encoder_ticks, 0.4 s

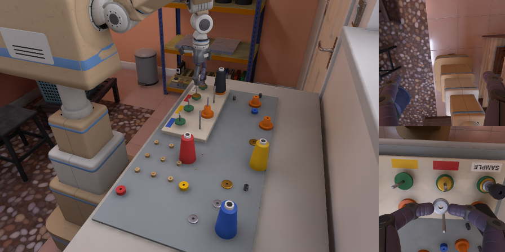R joints 4 122 -29 134 -50 7 126, 195 -488 977, -1 -1 -100, 100 1 -1, 18, tips 0 -19 130, 0 16 131. L joints 120 3 -121 74 -70 35 -111, 455 134 1057, 0 0 -100, 0 -100 0, 126, tips 0 75 146, 0 -74 147. Torso joints 548. Base. Camera -722 -784 1480, 75 28 -60, 35 -94 0
2089,3439,1714,3573,1474,2128,3486,18,0,-19,130,0,16,131,3408,2083,668,2885,1255,2452,782,126,0,75,146,0,-74,147,548,0,0,2048

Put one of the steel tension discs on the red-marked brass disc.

2019,3390,1776,3583,1463,2077,3528,4,0,-13,127,0,7,127,3409,2084,668,2886,1255,2451,782,126,0,75,146,0,-74,147,548,0,0,2048
